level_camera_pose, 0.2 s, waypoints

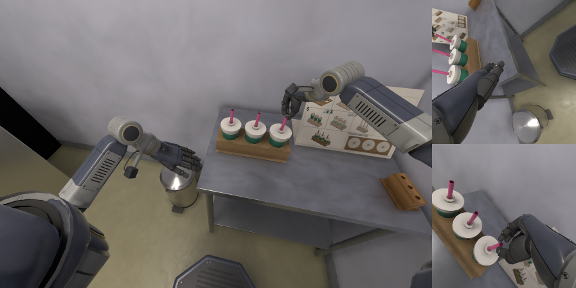R 267 422 499, 0 100 2, -17 -2 99, 14, tips 15 32 124, 21 58 125, 4 65 126, -13 58 122, -28 59 109. L -166 547 338, -19 97 15, -98 -19 -5, 29, tips 56 -104 74, 27 -143 97, 5 -153 101, -18 -145 97, -40 -123 85. Base. Camera 648, 0 77 64, 100 0 0
R567605375500600502483498599014t500500500i500500500m500500500r500500500l500500500 L459637335481597515402481495029t500500500i500500500m500500500r500500500l500500500 B500500500

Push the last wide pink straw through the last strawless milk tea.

R566597368500600502483498599050t500479500i500523500m500517500r500523500l499522501 Li500500501m500501500r500501499
